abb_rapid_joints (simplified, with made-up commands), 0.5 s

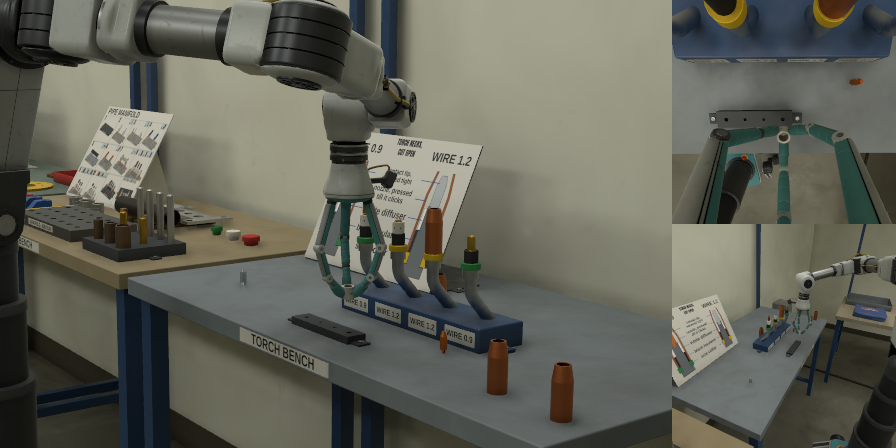R joints 80 77 -96 105 -97 75 -21, 424 -378 86, 0 0 -100, -64 -77 0, 15, tips 0 -14 198, 12 7 199, -12 6 200. Torso joints 432. Base. Camera -818 -1569 482, 70 69 -17, 70 -71 1
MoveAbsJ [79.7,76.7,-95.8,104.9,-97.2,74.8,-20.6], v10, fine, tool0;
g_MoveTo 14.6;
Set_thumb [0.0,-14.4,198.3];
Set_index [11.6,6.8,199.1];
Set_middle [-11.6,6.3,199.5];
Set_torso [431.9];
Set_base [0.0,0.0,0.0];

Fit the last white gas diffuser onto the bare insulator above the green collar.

MoveAbsJ [87.5,75.0,-90.8,85.0,-91.0,86.1,-39.9], v300, fine, tool0;
g_MoveTo 0.0;
Set_thumb [0.0,-2.0,193.7];
Set_index [-5.4,-3.7,191.7];
Set_middle [6.9,-3.1,192.0];
Set_torso [433.5];
